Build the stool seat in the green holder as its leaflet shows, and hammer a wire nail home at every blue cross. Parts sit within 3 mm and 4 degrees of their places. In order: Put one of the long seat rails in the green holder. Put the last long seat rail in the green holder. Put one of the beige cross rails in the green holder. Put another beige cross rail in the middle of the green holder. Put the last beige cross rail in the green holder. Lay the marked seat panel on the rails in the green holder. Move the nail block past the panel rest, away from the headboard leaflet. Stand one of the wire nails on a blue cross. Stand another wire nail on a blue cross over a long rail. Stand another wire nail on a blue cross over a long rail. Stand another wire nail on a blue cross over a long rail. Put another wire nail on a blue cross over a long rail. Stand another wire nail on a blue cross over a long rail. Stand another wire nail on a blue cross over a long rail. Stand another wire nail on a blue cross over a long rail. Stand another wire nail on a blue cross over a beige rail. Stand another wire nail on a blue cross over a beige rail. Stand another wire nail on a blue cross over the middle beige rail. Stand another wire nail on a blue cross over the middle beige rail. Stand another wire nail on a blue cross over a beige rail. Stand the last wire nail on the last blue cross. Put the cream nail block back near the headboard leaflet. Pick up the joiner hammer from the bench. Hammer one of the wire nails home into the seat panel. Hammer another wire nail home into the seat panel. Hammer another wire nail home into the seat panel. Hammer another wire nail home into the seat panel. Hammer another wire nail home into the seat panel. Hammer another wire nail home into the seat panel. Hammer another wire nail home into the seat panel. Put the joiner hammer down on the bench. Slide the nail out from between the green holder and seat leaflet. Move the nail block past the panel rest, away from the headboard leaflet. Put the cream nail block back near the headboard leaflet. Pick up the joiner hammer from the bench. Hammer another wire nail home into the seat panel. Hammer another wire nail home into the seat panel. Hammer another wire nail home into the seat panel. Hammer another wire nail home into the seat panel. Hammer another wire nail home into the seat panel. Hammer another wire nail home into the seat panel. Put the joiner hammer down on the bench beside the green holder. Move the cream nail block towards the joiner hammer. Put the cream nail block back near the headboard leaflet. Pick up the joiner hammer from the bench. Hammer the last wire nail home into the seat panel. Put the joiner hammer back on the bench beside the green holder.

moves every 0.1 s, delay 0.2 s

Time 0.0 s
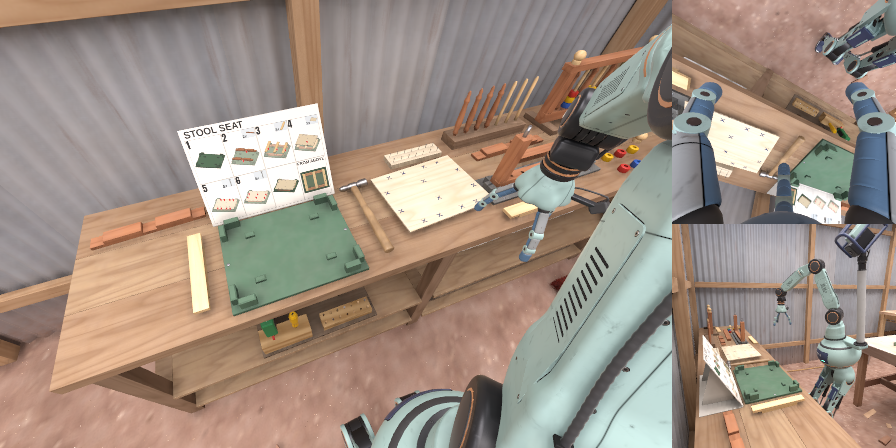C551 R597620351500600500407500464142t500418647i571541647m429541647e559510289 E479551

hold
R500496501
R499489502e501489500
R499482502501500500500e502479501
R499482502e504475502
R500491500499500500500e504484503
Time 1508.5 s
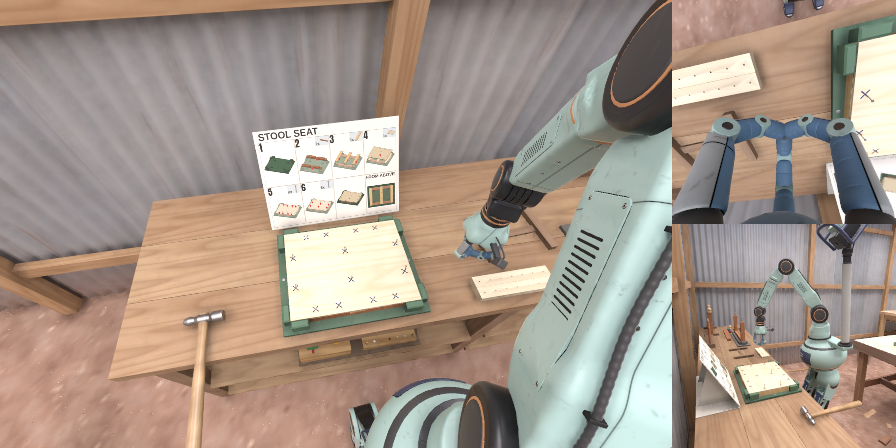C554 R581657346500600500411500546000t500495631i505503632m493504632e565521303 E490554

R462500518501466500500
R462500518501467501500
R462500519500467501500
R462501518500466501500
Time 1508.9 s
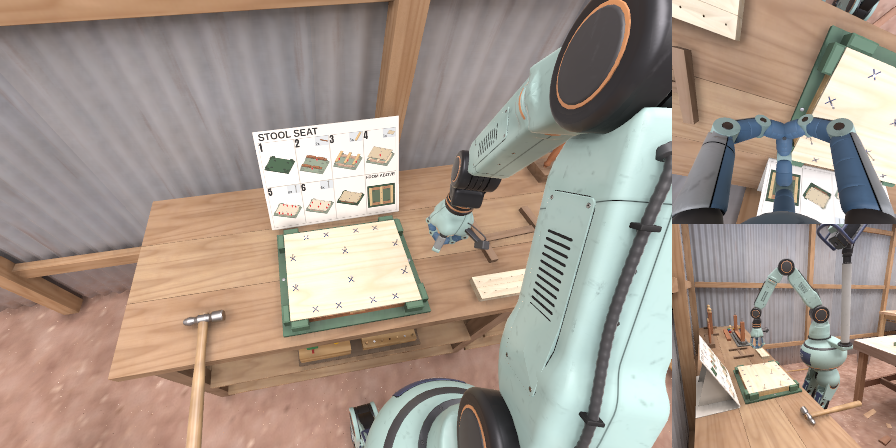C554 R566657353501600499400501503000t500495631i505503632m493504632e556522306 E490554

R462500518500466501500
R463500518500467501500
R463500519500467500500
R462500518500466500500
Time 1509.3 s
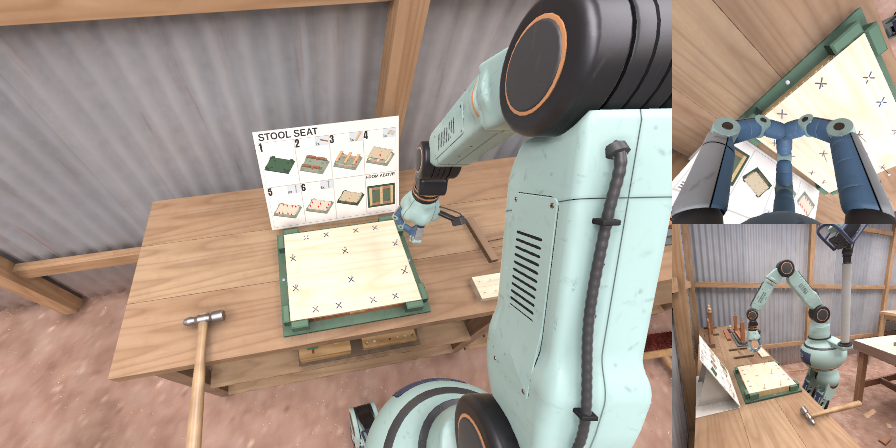C554 R547657361500600500415500447000t500495631i505503632m493504632e548525309 E490554

R461500518500466501500
R462500518501467501500
R463502518501467501500
R467509517500470501500
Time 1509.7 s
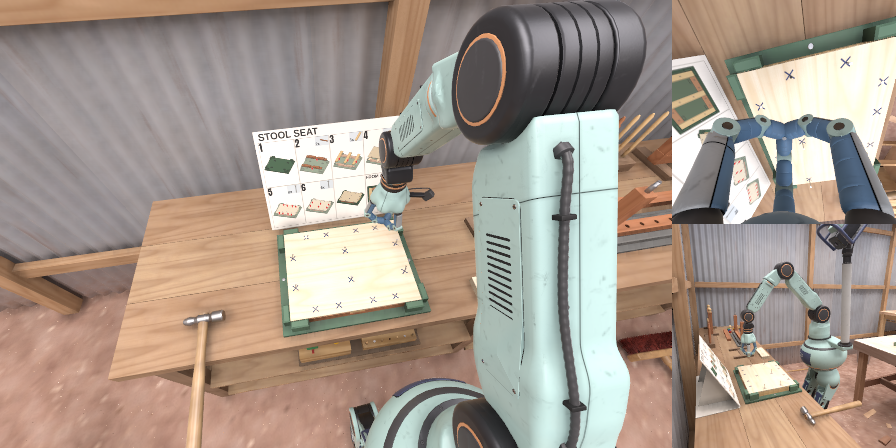C554 R530657369501600499452500412000t500495631i505503632m493504632e540529313 E490554

R472518514500475501500
R483527508500485500500
R495531503
R500528501501500501500
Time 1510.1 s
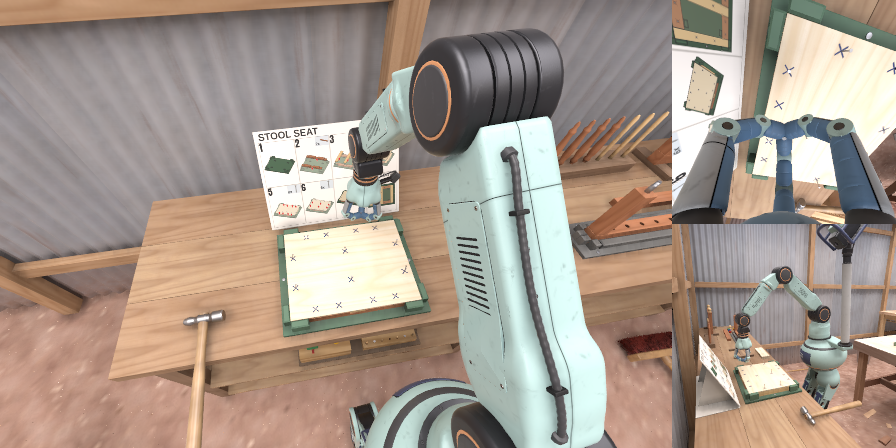C554 R516660376500600500492500400000t500495631i505503632m493504632e532537318 E490554

R501522500
R501512499
hold
hold
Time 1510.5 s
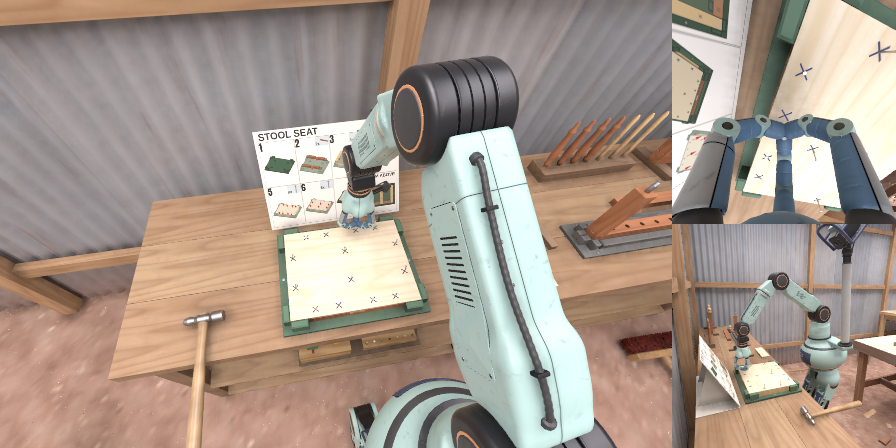C554 R513673377500600500500500400000t500495631i505503632m493504632e530544323 E490554

hold
hold
R500505500
R500509500
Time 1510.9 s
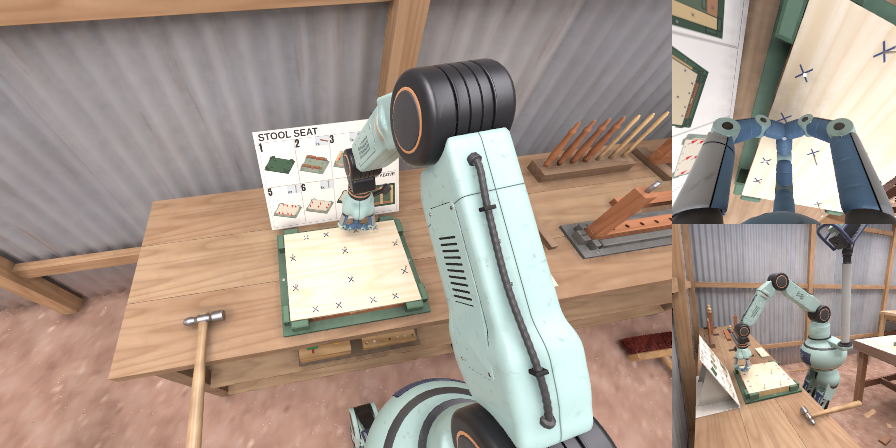C554 R514674377500600500500500400000t500495631i505503632m493504632e530545323 E490554

R500508500
R500506500
R500506499
R500509499m523486475
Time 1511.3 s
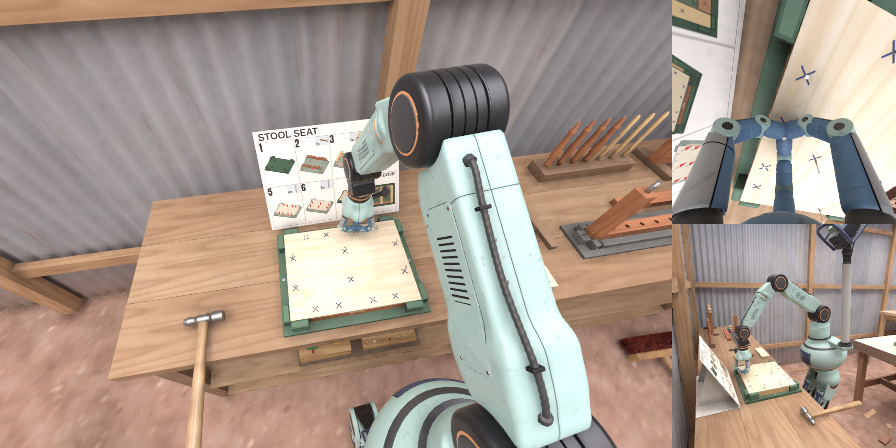C554 R514677377500600500500500400000t500495631i505503632m493504632e530546324 E490554

R500511499
R500512499m523487476
R500512499
Rt500517486
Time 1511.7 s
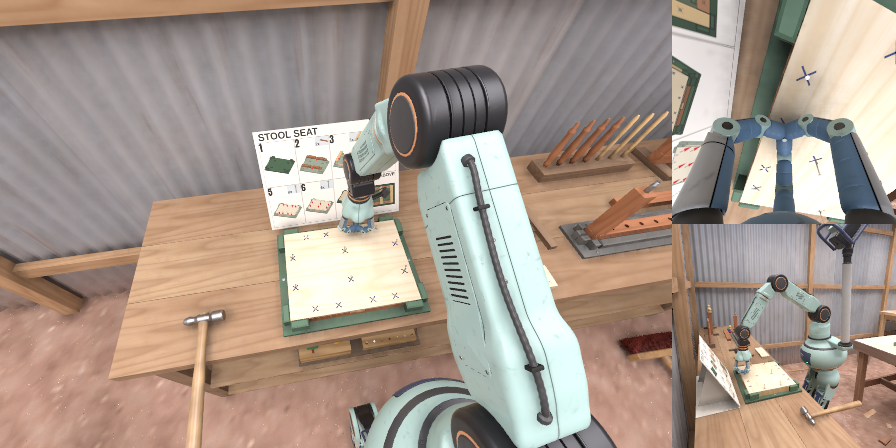C554 R513677378500600501500501400000t500494631i505504631m493504631e530547325 E490554

hold
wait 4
R500512499
R500513498
R501513498
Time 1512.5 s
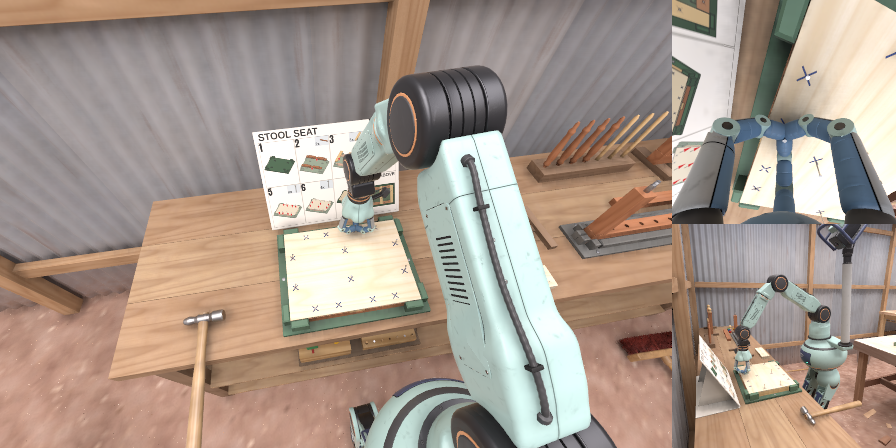C554 R513677378500600501500501400000t500495631i505504631m493504631e530547326 E490554

R501514498
hold
hold
hold
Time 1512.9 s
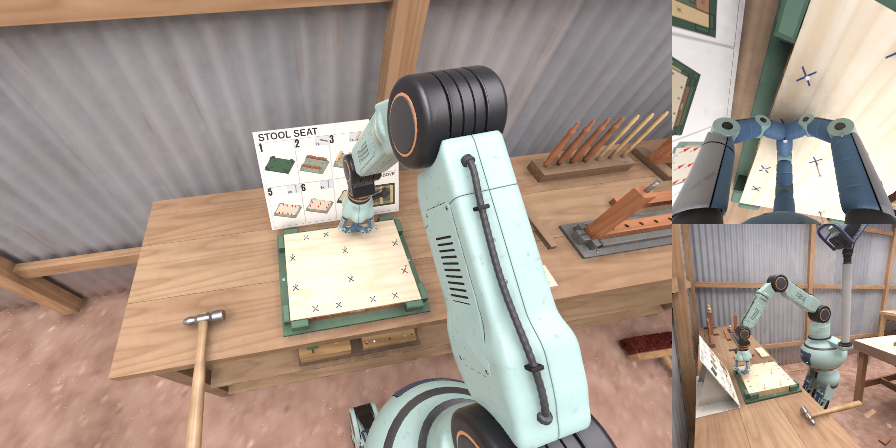C554 R513678378499600501500501400000t500495630i505504631m493505631e530547326 E490554

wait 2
R500514499498500499500
R500514499497500498500
R500514498497500498500
R501513498497500498500i478486478m522487479
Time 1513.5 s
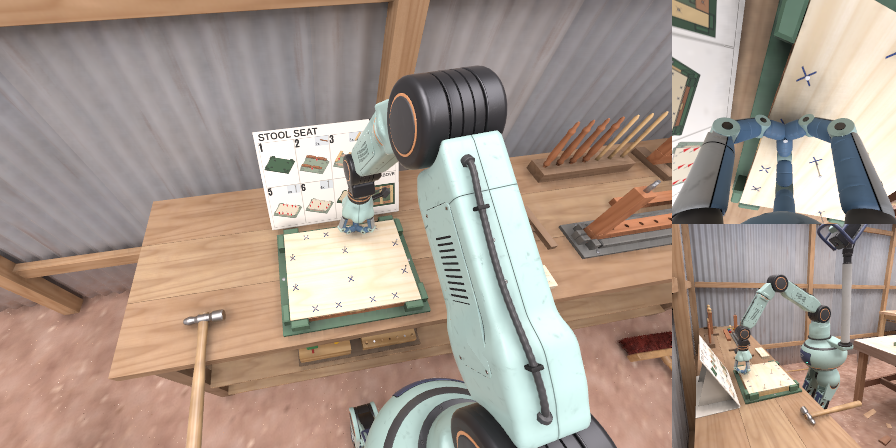C554 R513678378499600501500501400000t500495630i505504631m493505631e530547326 E490554

R501514498497500498500
R501514498497500498500
R501514498497500499500
hold
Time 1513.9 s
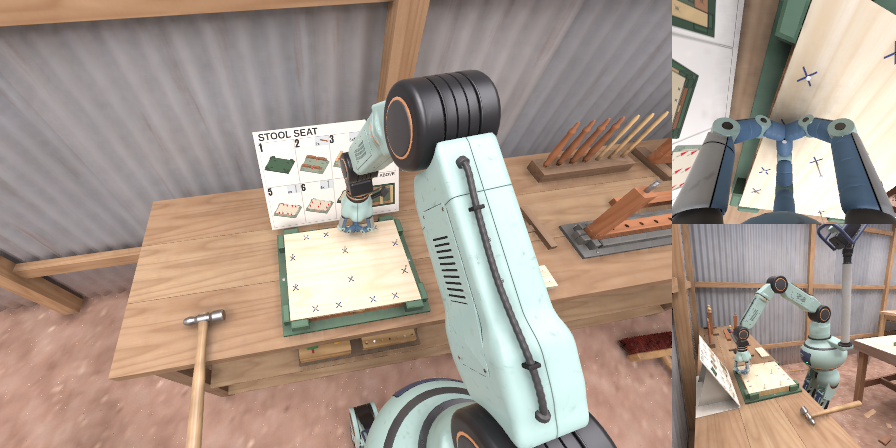C554 R513678378502600498500498400000t500495630i505504630m494504630e529549326 E490554

hold
hold
hold
R501514497500500500500
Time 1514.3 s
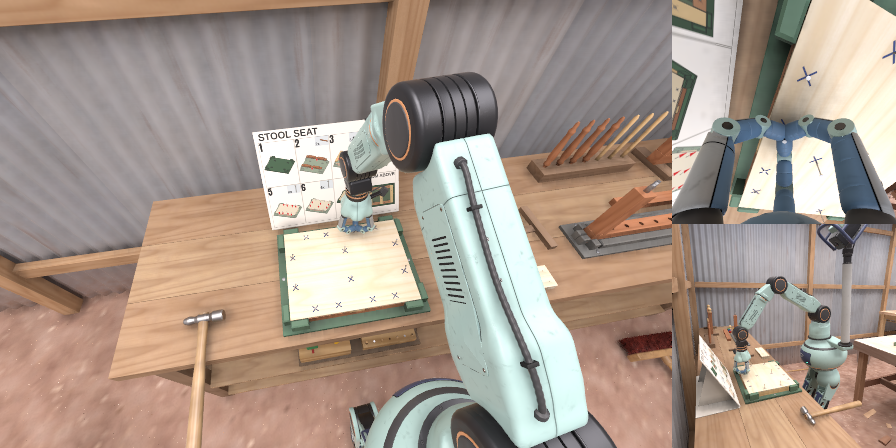C554 R513678378503600496500496400000t500495630i505504630m494504630e529549327 E490554

R501514497501500501500
R501514497502500502500
hold
R501515497501500501500
R501515497502500501500
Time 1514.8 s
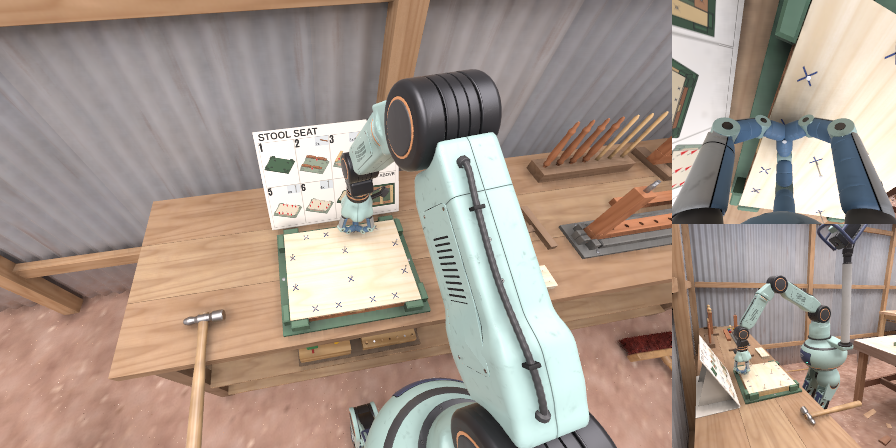C554 R513678378501600499500499400000t500495630i505504630m494504630e529548326 E490554

hold
hold
hold
hold
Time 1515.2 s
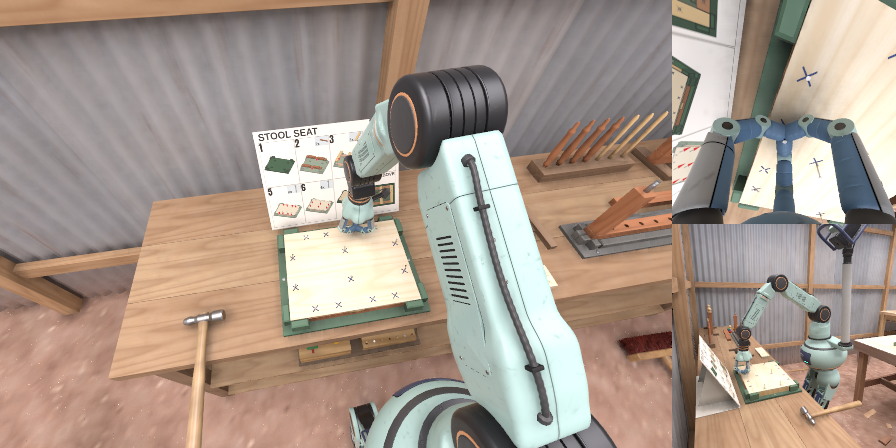C554 R513678378499600502500502400000t500495630i505504630m494504630e530547326 E490554

hold
hold
hold
R501516498
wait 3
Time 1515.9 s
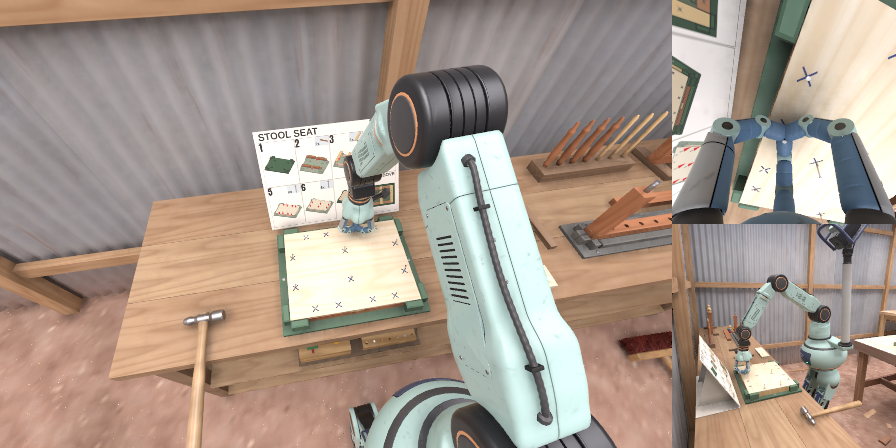C554 R513678378499600502500502400000t500495630i505504630m494504630e530547326 E490554

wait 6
R500517498
hold
Rt500516488
hold
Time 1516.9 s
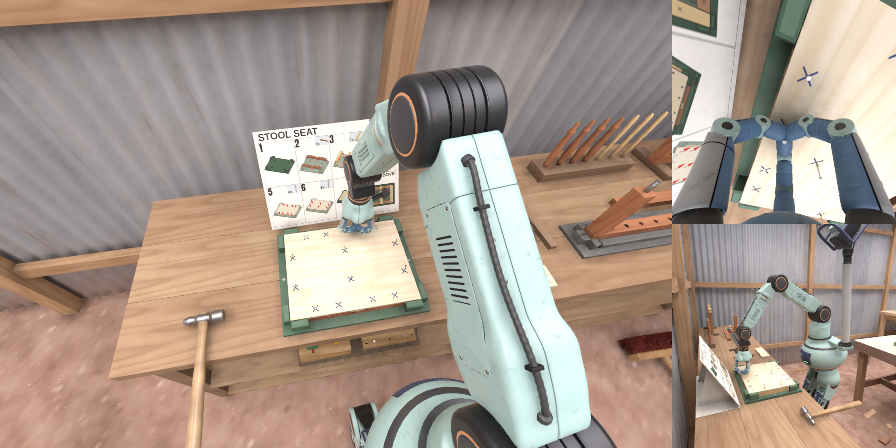C554 R513678378499600502500502400000t500495630i505504630m494504630e530547326 E490554

hold
R501518498
hold
hold
hold
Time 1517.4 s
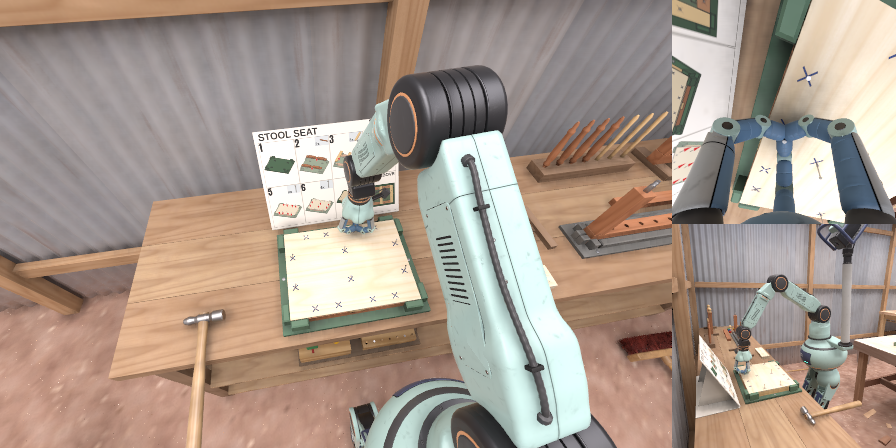C554 R513678378499600502500502400000t500495629i505504630m494504630e530547326 E490554

hold
Rt500516487
hold
R500510499
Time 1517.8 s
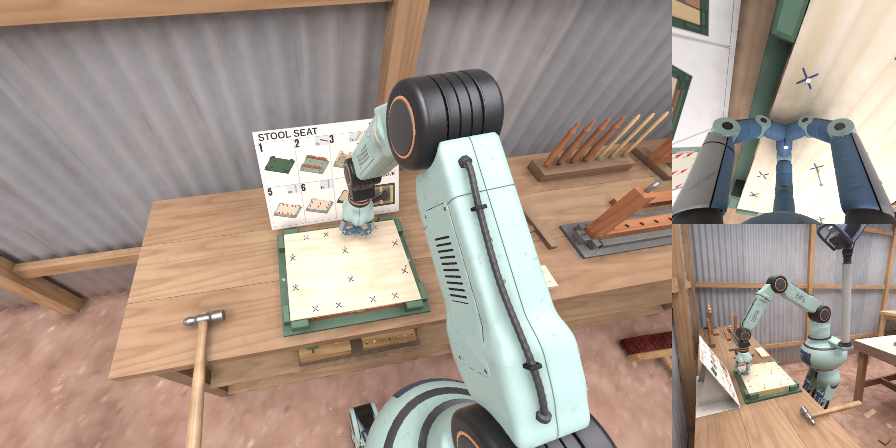C554 R514680377499600501500502400000t500495630i504504630m494504630e530548326 E490554

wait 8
R500508499
R500505500
R500503500
R500501500
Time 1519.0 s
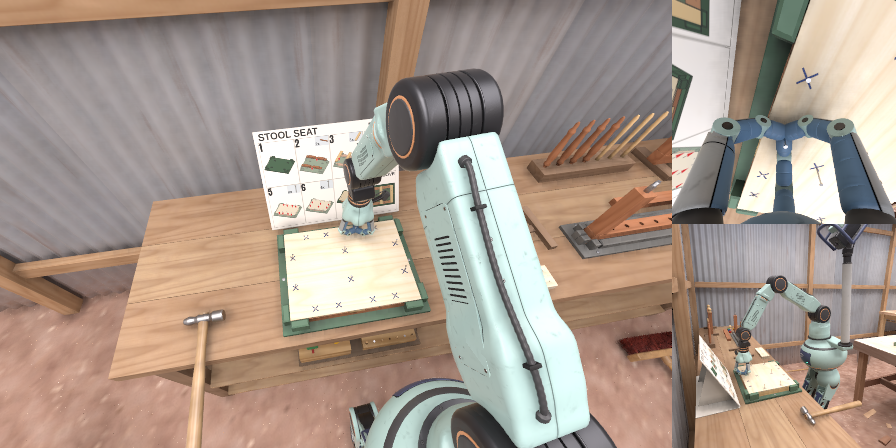C554 R513680377499600502500502400000t500495630i504503630m494504630e530548326 E490554

R500501500m522487478
Ri478487477
R500501500
hold
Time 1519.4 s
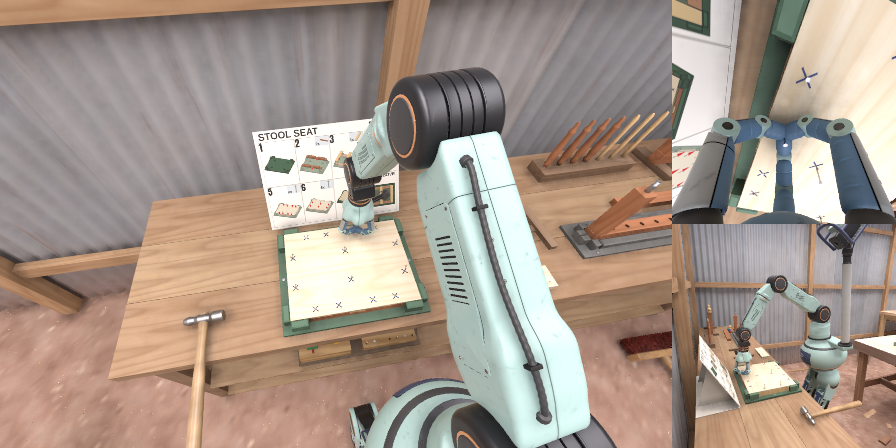C554 R514679377499600501500501400000t500495631i504503631m494504631e530548325 E490554

hold
Rt500513490i483489483m517490484
Rt500504497i493496495m507496495
Rt500499500i501500500m499500500
Rt500497500i503502500m498501500
R499502501t500495500i504503500m496502500
Rt500491501i508505500m493504501
R500501500t500492501i509505500m492505501
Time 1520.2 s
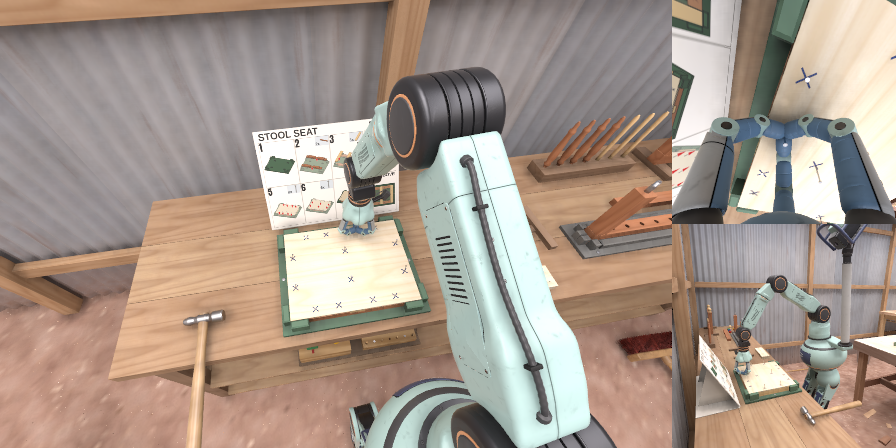C554 R514679377499600501500501400000t500493631i506504632m492504631e530548325 E490554

Rt500495501i509504501m496503501
Rt500497501i505502501m499501501
R500499500i501500501
R500498500t500499501i501500501m499501501
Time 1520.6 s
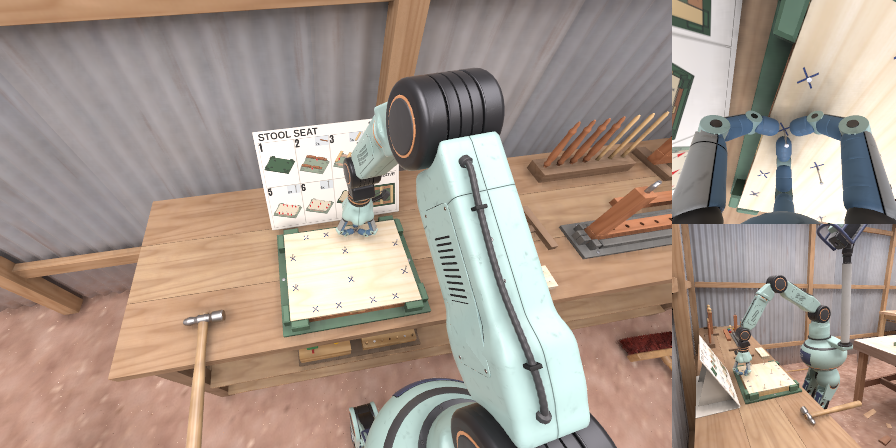C554 R513680377499600501500501400015t500485632i513508631m486508631e530548325 E490554

Rt500502499i498499499m502499499
hold
Rt500501500i499500500m501499500
Rt500501500i498499500m502499500
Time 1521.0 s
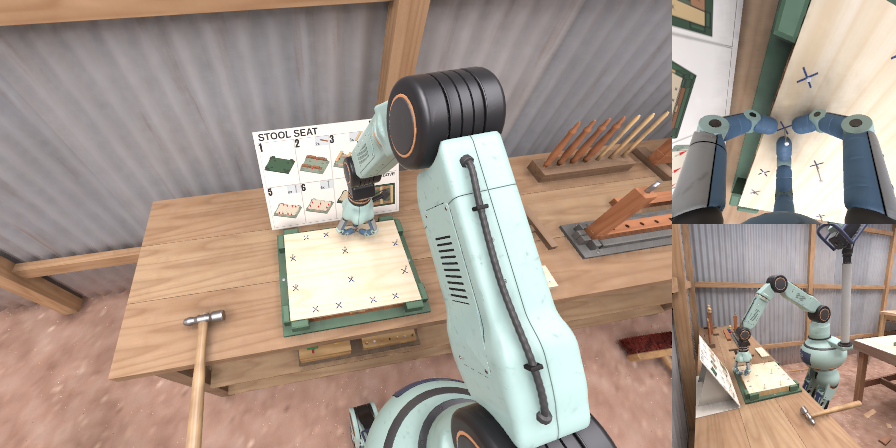C554 R514679377499600501500501400018t500484632i516509632m486508632e530547325 E490554

Rt500499501i499499501m499500501
hold
R500499500i500500501m499501501
R500492500
R501485500
R505480500
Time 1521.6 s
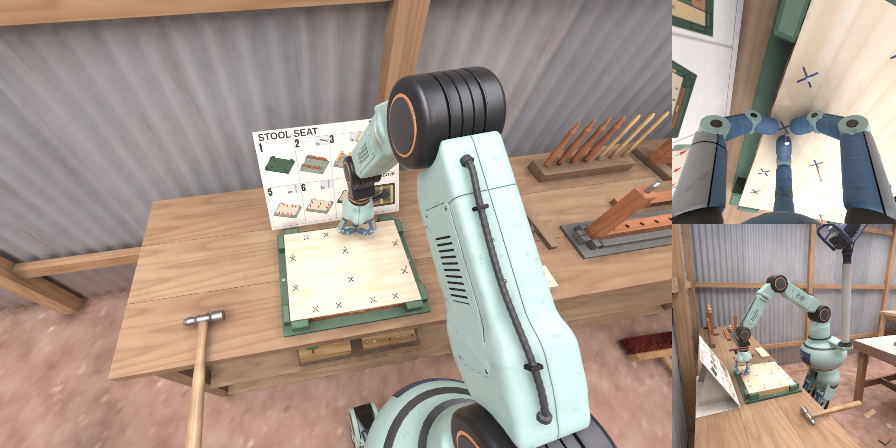C554 R514678377499600501500501400015t500485632i514508632m487508632e530547325 E490554

R510479501
R511481501
R510485501
R506491501
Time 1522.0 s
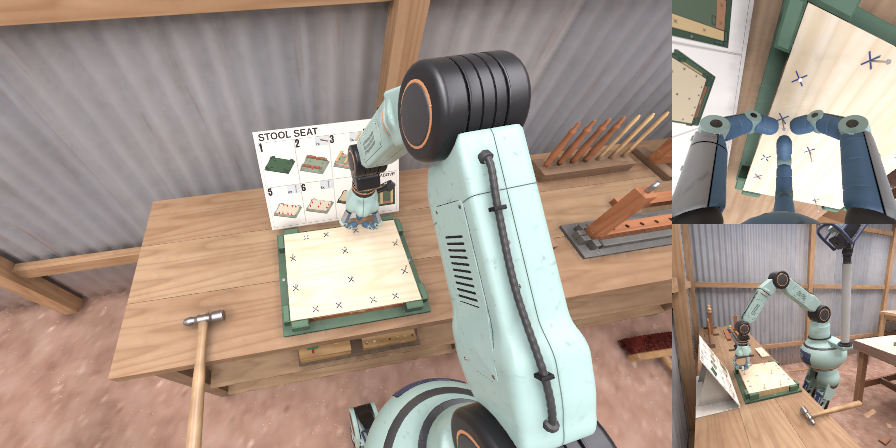C554 R516670378499600502500502400015t500485632i514508633m487508633e532542322 E490554

R502497501
hold
hold
hold
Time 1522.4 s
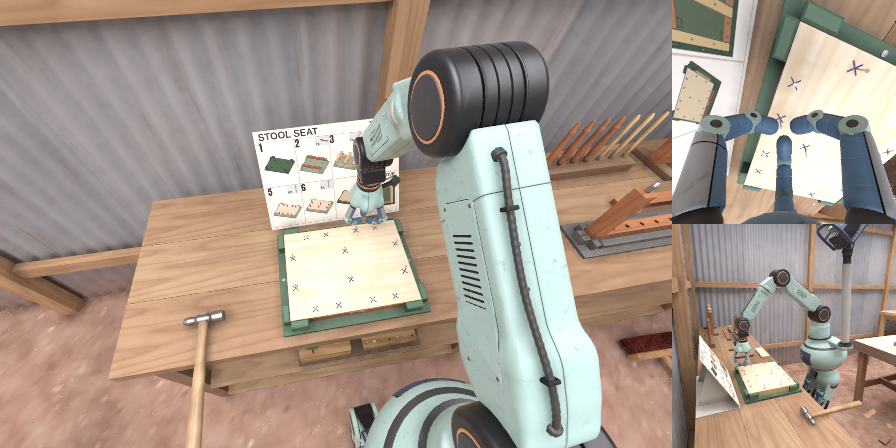C554 R518666378499600501500501400015t500485632i514508633m487508633e534539320 E490554

R507495500
R515489499
R522483499
R525481499
R521483499
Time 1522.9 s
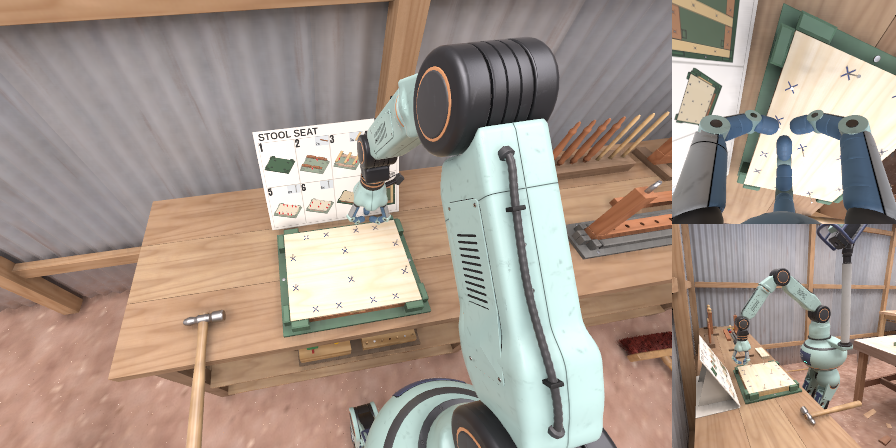C554 R521665378499600501500501400016t500485632i514508633m487508633e536537319 E490554

R515488500
R508494500
hold
hold
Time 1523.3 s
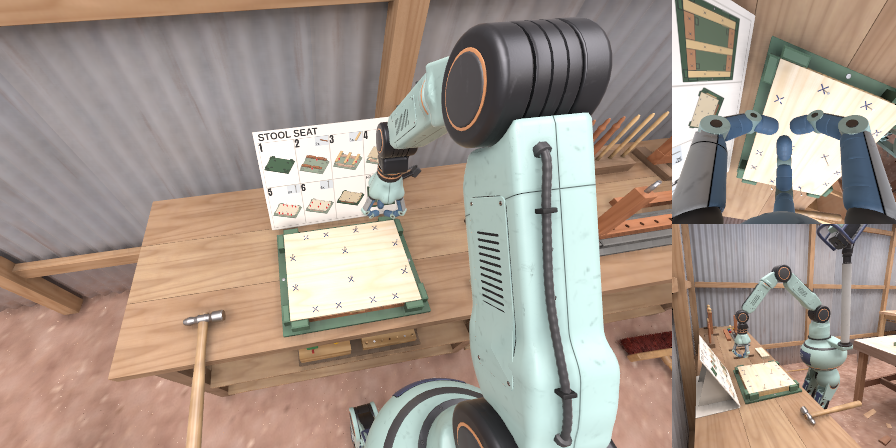C554 R530657378499600502500502400016t500485632i514508633m487508633e541532316 E490554

hold
Rt500497502i502501502m497501502
Rt500485510i514508511m485508511
Rt500460517i534519517m466519517
Rt500453515i540523515m460523515
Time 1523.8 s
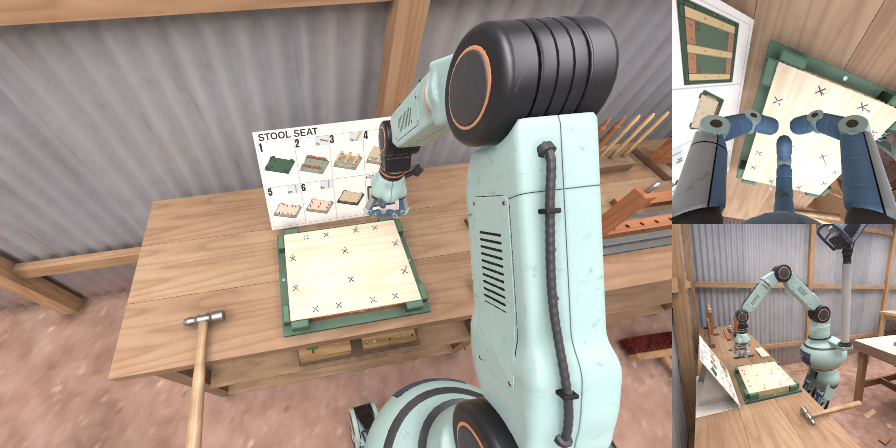C554 R531656378499600501500501400016t500484633i514508633m486508633e541532316 E490554

Rt500456505i538522505m462522505
Rt500470497i525515498m475515498
Rt500482496i515509496m485509496
Ri510506497m490506497
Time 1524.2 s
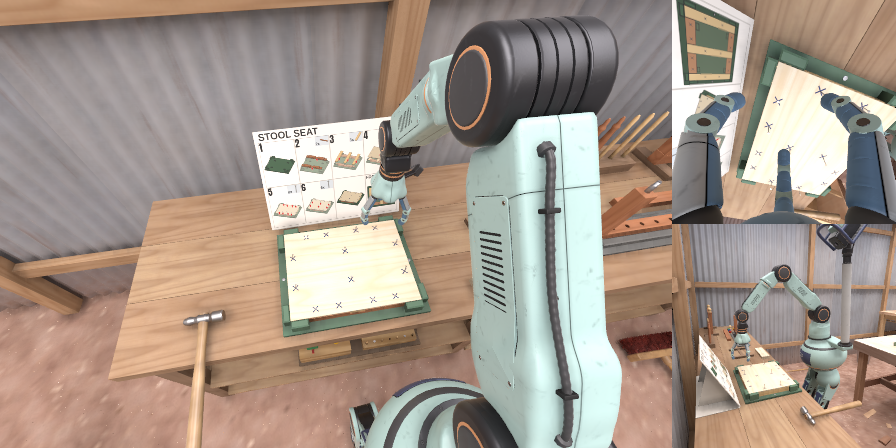C554 R531656378499600501500501400109t500436651i553531651m446531651e541532316 E490554

hold
Rt500501500
Rt500501500
Rt500499500
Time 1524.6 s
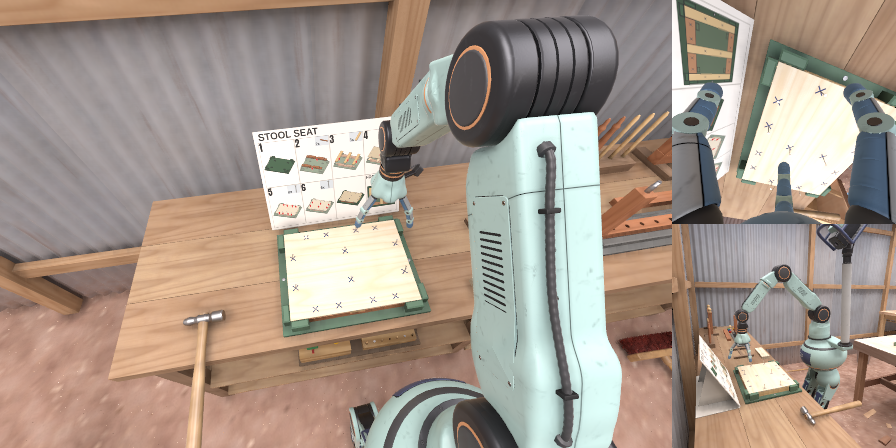C554 R531656378499600501500501400142t500418647i570541647m430541647e541532316 E490554

R500499499500502501500
R500497499500506501500t500499500
R500494498500510500500
R500492497500513500500
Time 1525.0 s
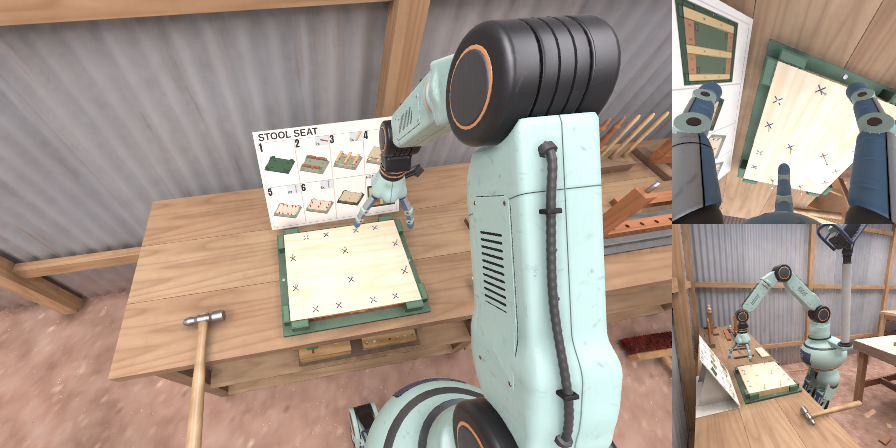C554 R531656377499600501498501400142t500418647i571541647m429541647e541532316 E490554

R500490497500516500500
R500489497499520500500
R500487495499524500500
R500485494499527500500
